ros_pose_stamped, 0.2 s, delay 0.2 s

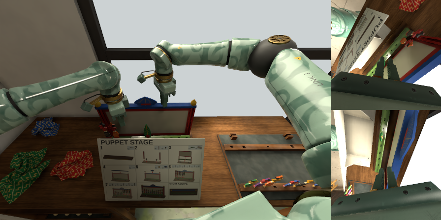R 519 -151 317, 1 0 -100, 99 13 1, 10. L 488 40 292, 0 0 -100, 99 15 0, 11. Base. Camera 105 -24 689, 69 -22 -69, -31 -95 0
right_pose: {position: {x: 0.5193, y: -0.1513, z: 0.3174}, orientation: {x: 0.661, y: 0.751, z: 0.003, w: 0.001}}
right_gripper: {position: 0.0102}
left_pose: {position: {x: 0.4878, y: 0.0403, z: 0.2916}, orientation: {x: 0.653, y: 0.757, z: 0.003, w: 0.001}}
left_gripper: {position: 0.0109}
base: {forward: 0.0000, left: 0.0000, turn_left: 0.000}

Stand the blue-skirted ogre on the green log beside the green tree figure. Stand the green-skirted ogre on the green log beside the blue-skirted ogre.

right_pose: {position: {x: 0.5270, y: -0.2147, z: 0.3440}, orientation: {x: 0.548, y: 0.837, z: 0.004, w: 0.000}}
right_gripper: {position: 0.0097}
left_pose: {position: {x: 0.4398, y: -0.0222, z: 0.3026}, orientation: {x: 0.541, y: 0.841, z: 0.004, w: 0.000}}
base: {forward: -0.0001, left: -0.0001, turn_left: 0.000}
